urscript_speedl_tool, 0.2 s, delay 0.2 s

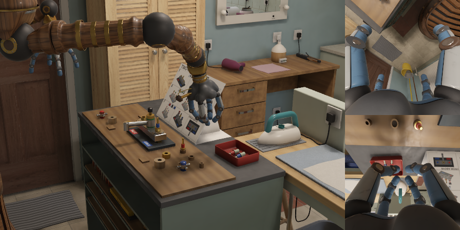R 145 719 1889, 21 97 13, 27 -18 95, 28, tips 0 -24 179, 24 0 179, 0 24 179, -24 0 179. L -577 601 2294, 0 100 0, 43 0 -90, 195, tips 0 110 179, 110 0 179, 0 -110 179, -110 0 179. Base. Camera 884, 0 35 94, 100 1 0

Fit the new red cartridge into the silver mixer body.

speedl(in_tool([0.155, -0.060, 0.008, 0.33, 0.24, 0.07]), a=5) # right
rq_move(219) # right
set_thumb([0.000, 0.000, 0.000]) # right
set_index([0.000, 0.000, 0.000]) # right
set_middle([0.000, 0.000, 0.000]) # right
set_ring([0.000, 0.000, 0.000]) # right
speedl(in_tool([0.000, 0.000, 0.000, 0.00, 0.00, 0.00]), a=5) # left
rq_move(0) # left
set_thumb([0.000, 0.000, 0.000]) # left
set_index([0.000, 0.000, 0.000]) # left
set_middle([0.000, 0.000, 0.000]) # left
set_ring([0.000, 0.000, 0.000]) # left
set_base([0.000, 0.000, 0.00])
